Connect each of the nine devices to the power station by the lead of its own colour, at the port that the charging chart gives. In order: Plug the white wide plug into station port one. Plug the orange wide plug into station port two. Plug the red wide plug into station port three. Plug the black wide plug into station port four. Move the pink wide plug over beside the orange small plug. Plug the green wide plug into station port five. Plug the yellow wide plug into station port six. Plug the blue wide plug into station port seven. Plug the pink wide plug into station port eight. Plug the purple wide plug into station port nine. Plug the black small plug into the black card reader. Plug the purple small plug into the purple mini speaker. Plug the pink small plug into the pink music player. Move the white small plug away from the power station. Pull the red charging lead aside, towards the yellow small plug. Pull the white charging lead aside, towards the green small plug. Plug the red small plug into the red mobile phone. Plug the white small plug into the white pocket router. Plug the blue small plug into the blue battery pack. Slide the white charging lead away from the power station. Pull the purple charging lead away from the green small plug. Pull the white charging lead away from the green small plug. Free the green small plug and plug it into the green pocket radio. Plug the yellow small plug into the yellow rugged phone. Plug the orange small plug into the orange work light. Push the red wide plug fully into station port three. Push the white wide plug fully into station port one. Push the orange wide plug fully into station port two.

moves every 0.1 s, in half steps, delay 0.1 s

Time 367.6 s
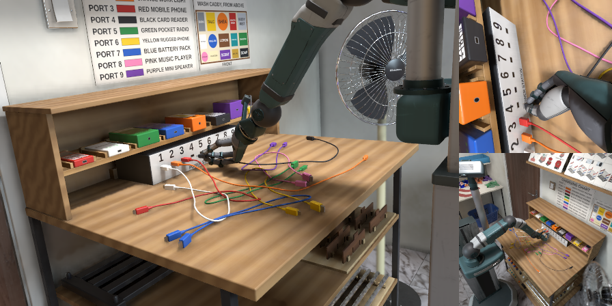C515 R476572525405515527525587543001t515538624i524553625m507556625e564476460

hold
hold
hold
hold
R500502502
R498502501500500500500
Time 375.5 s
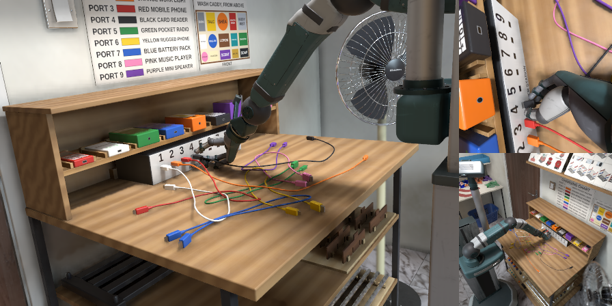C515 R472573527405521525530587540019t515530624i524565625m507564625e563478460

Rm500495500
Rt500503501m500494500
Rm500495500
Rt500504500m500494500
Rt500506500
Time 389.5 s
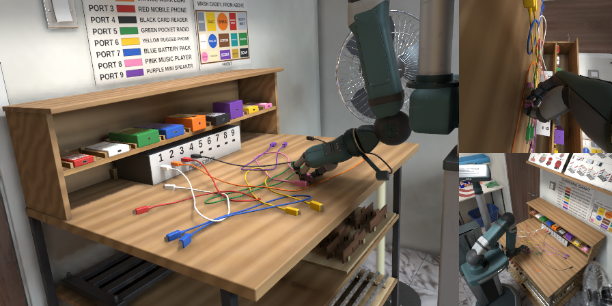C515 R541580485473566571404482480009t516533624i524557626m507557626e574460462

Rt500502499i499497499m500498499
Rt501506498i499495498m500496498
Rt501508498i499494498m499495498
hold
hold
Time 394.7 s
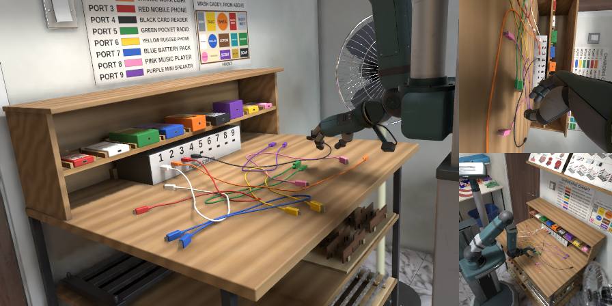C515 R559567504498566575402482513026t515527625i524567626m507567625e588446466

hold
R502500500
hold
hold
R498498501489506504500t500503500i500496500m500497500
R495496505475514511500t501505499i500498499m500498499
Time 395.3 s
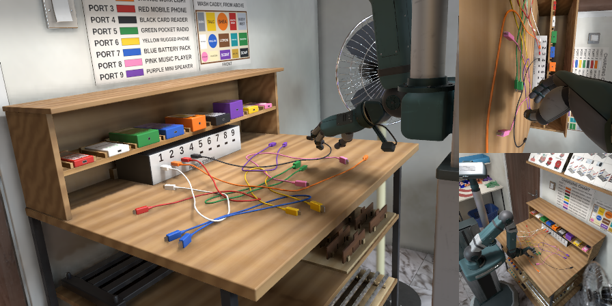C515 R559567504498566575402482513026t515527625i524567626m507567625e588446466

R492494508461522516500t500503500i500497500m500497500
R489494510451530517500t500504499i500498499m500498499
R487492511446536520500t500499500i500501500m500501500
R487492511446538518500t500499500i500499500m500499500
R489494512447540516500m500500501
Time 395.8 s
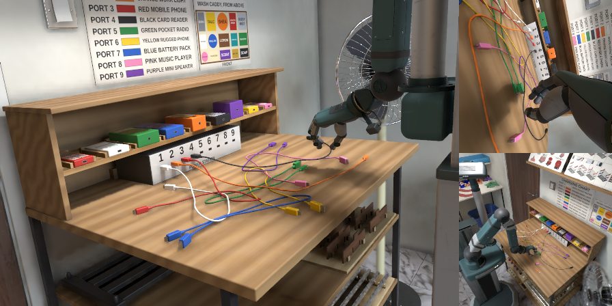C515 R557567506500590543413479544019t515531624i524564625m507565625e595436460

R489496512449544517500i500499500
R489496512451546515500
R489496514454548514500
R491498512454548512500
R491498512456550510500
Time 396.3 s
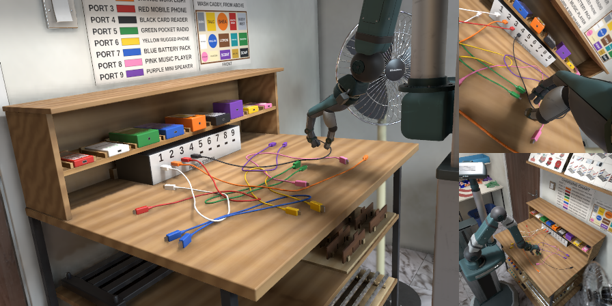C515 R553566507496600500441497581019t515530624i524563625m507564626e598434459

R491498510457552508500
R491500510459554507500
R493500511460556505500
R493500511462556503500
R492500508463558500500
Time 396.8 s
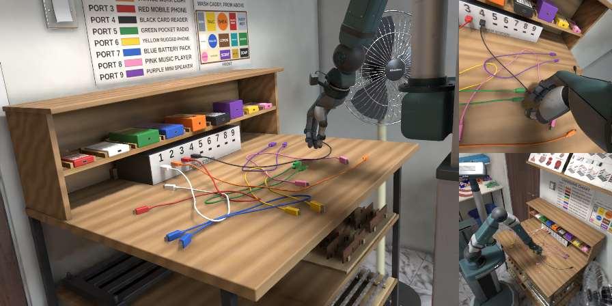C515 R551566508481593469484529594019t515530624i524564625m507564626e597435461

R492502506466558498500
R492500508468558495500
R492500508469560493500
R490500506469560491500
R491500504472560487500
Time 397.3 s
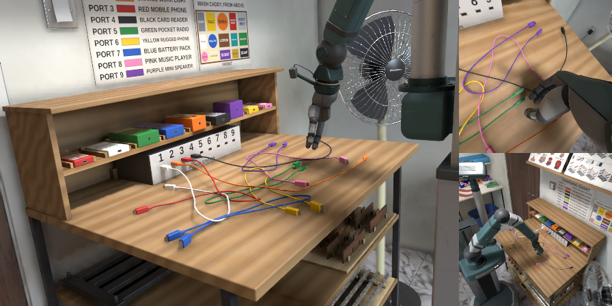C515 R548566510463582457534555576019t515530624i524564625m507564626e594440464

R491498504475560484500
R489498504477560482500
R487498503478560479500
R487500503481560475500
R487498503484560472500
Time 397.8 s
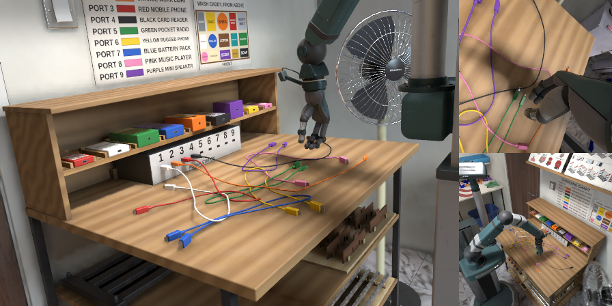C515 R545565511454580462571559538019t515530624i524564625m507564626e591445467

R485498501486558470500
R485496501487558466500
R485498503490556463500
R483498502493556461500
R483498502497554458500
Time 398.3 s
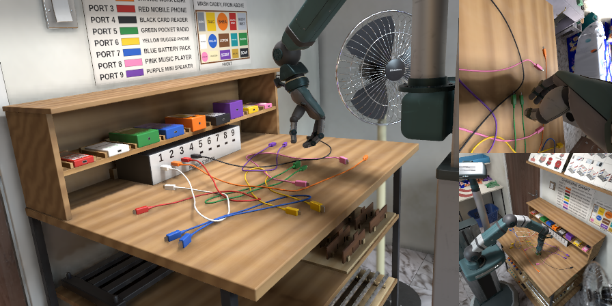C515 R541565512463590476593533483019t515530624i524564625m507564626e582459471

R483498502500552457500
R483498504500548455500
R485500503503538462500
R489502504502526472500
R496500501501514486500
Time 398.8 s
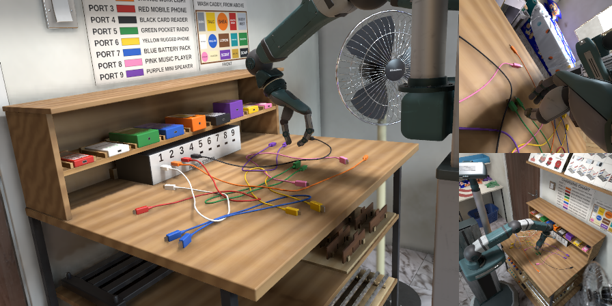C515 R537565513491599487584500445019t515530624i524564625m507564626e574480474

hold
R500500500500500500500
hold
hold
hold
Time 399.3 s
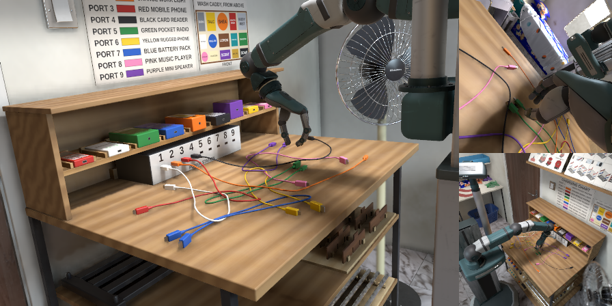C515 R537565513495599488581497442019t515530624i524564625m507564626e573482474

R502500500
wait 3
Rt500502500m500498499
Rt501506499i500498500m500496499
Rt500501500i499500500m500498499
Rt500504499i500498500m500497499
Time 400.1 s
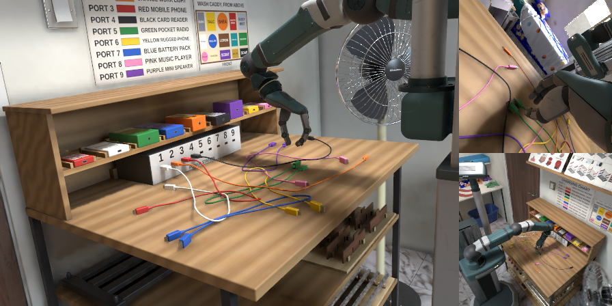C515 R537565513495599488581497442014t515533624i524563625m507562625e574482474

Rt500498501i500500501m500501501
Rm500501501
Rt500498501
Ri500500499
hold
R500506500
R500518500
R502534500
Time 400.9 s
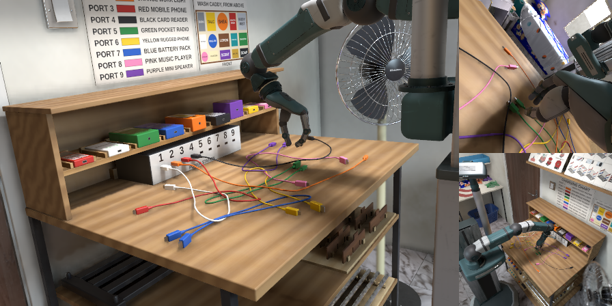C515 R537566513495599487581497442016t515531625i524563625m507562625e573483474

R501550502
R501558502
R501552502
R500538500
R500524500
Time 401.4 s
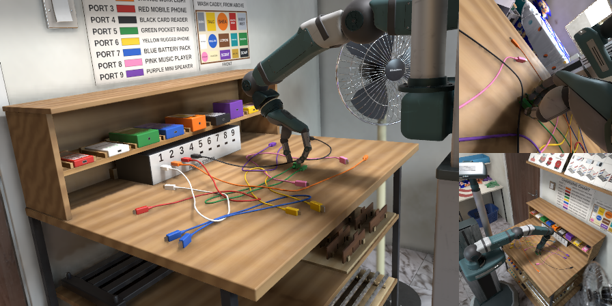C515 R537579513495599487581497442016t515531625i524563625m507562625e573494475

R503514503500502500500
R508506510500504500500
R510502511m500501500
hold
hold
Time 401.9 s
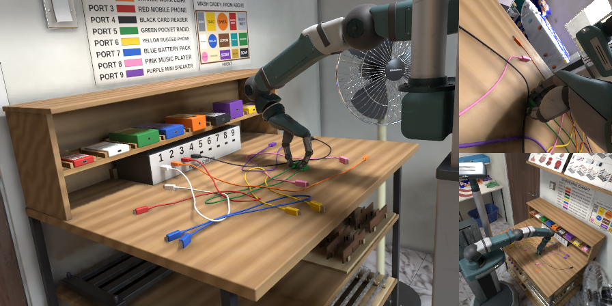C515 R539581515495599487581497441016t514532624i524563625m507562625e574496476

hold
Rt501505500i500497501m500495500
hold
Rt501506500i500496500m500495500
Rt501506500i500494500m500495500
Rt501500500i500493500m500499500
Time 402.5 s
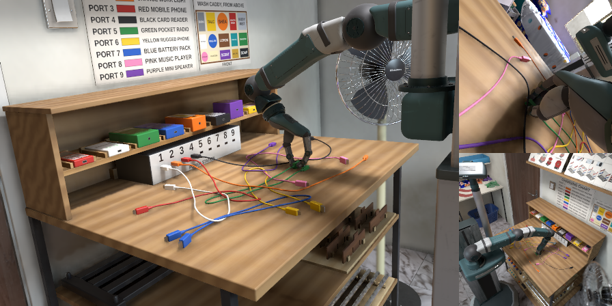C515 R539580515495599487580497441008t515536625i524560626m507558626e574496476

Rt500503499i500498499m500498499
Rt501509497i499495498m499495498
Rt501514496i499494497m499493497
hold
hold
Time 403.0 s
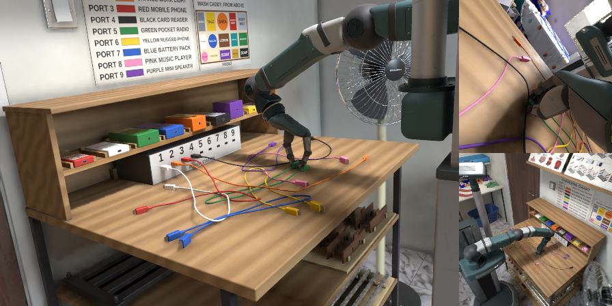C515 R539580515495599487580497441006t515537625i524558626m506557626e574496476

R497498495
R492494490500498500500
R491480488500496500500
R491464488500496502500
R490456498499486512500
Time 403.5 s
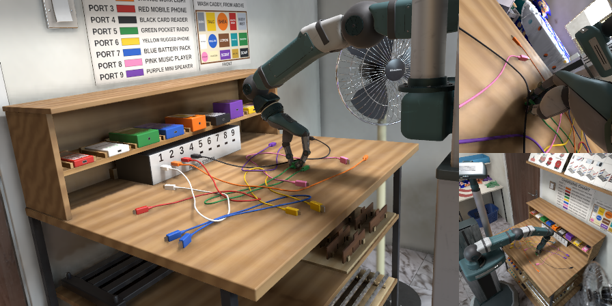C515 R537579513495599487581497442005t515537625i524558626m506557626e573494475

R488460507496474526500
R483474519495456540500
R476488523494440550500
R471498526498430553500
R471502526502428552500
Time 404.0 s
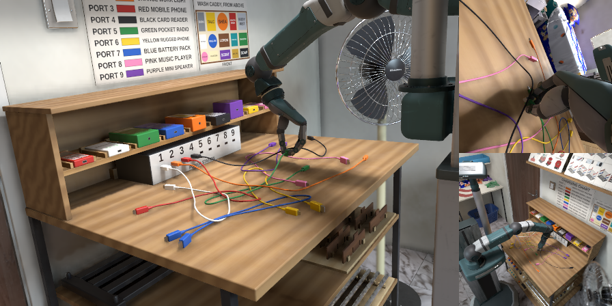C515 R531571516471593477594523474005t515537625i524558626m506557626e576476474

R469504526505424548500
R467504525508422543500
R465504527513420540500
R465506525518420537500
R464506524521418532500
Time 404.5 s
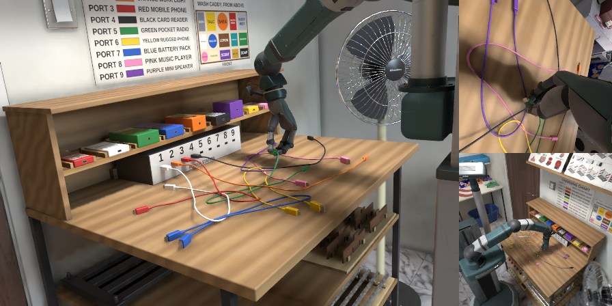C515 R523572522459581458577556532005t515537625i524558626m506557626e578470474

R462506522524418528500
R462508522527418525500
R462506520530418519500
R462508520533418516500
R461510518538420513500
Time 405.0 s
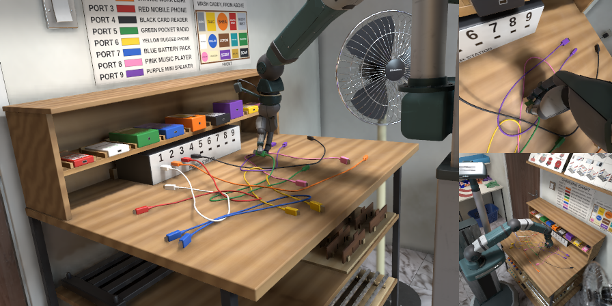C515 R514574528478584451511552585005t515537625i524558626m506557626e577469473

R461510516540422512500
R462510514544422506500
R462512514547422503500
R462514512549426501500
R465518510549432499500
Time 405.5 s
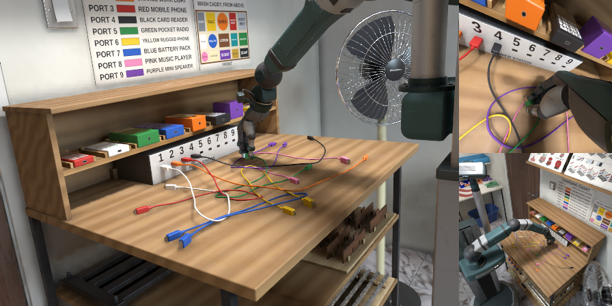C515 R504577533500598478446518582005t515537625i524558626m506556626e575471471

R469518509546444498500
R480514508526474504500
R488508506503506513500
R497506503489532522500
R501504502481544528500
